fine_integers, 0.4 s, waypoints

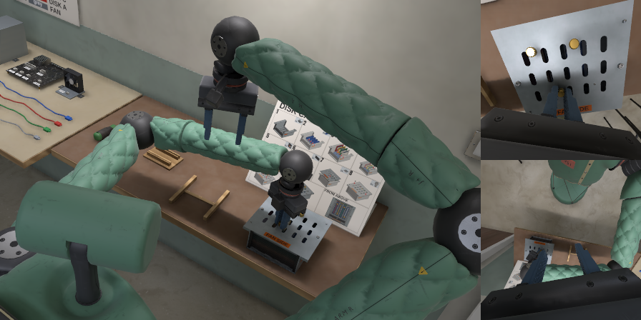R 430 -4 482, 0 0 -100, -47 88 0, 54. L 667 -92 95, 0 0 -100, -35 -94 0, 13. Base. Camera -243 -410 1034, 70 37 -61, 55 -82 13
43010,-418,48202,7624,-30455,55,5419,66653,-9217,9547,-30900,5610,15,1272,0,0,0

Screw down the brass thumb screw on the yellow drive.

42991,-395,48217,7627,-30459,43,5419,66703,-9229,9592,-27086,15832,39,0,-2,3,1
